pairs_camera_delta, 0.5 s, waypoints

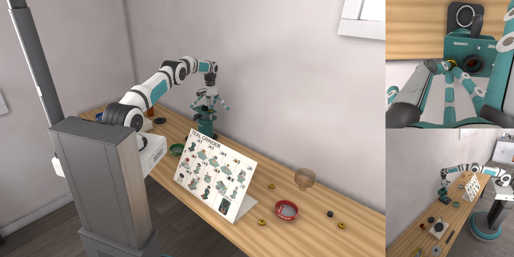R 110 -133 1665, 4 86 51, 23 -50 83, 7, tips 0 -11 147, 112 -37 129, 7 9 147, -7 9 147, -113 -37 129. Base. Camera 983, -4 -86 -51

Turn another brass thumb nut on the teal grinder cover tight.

position x=+0 y=+9 z=+5 rotation rx=-0.9 ry=-17.8 rz=-10.5 grip=+1 thumb thumb_x=+0 thumb_y=+0 thumb_z=+0 index index_x=+1 index_y=+0 index_z=+0 middle middle_x=-2 middle_y=+1 middle_z=+0 ring ring_x=+1 ring_y=+0 ring_z=+0 little little_x=+0 little_y=+0 little_z=+0 | base forward=+0 left=+0 turn_left=+0.0
